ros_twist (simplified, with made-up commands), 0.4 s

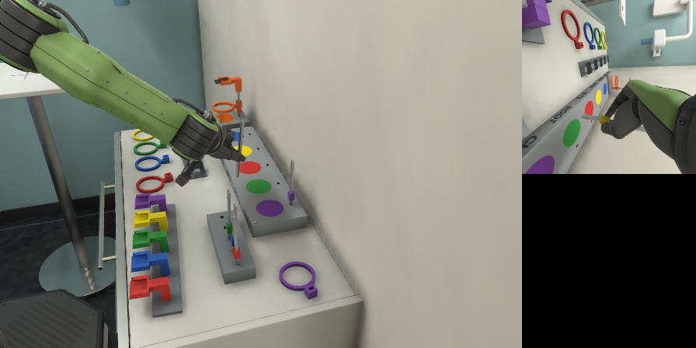R 325 -649 122, 67 -35 -65, 50 87 5, 3, tips 15 33 124, 16 58 125, 7 45 63, -10 43 56. Base. Camera -363 -1102 602, 73 42 -54, 49 -87 0

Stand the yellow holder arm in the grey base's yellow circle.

twist: {linear: {x: 0.000, y: 0.000, z: 0.000}, angular: {x: 0.00, y: 0.00, z: 0.00}}
gripper: {position: 0.000}
thumb: {thumb_x: 0.000, thumb_y: 0.000, thumb_z: 0.000}
index: {index_x: 0.000, index_y: 0.000, index_z: 0.000}
middle: {middle_x: 0.000, middle_y: 0.000, middle_z: 0.000}
ring: {ring_x: 0.000, ring_y: 0.000, ring_z: 0.000}
cmd_vel: {linear: {x: 0.000, y: 0.000}, angular: {z: 0.429}}
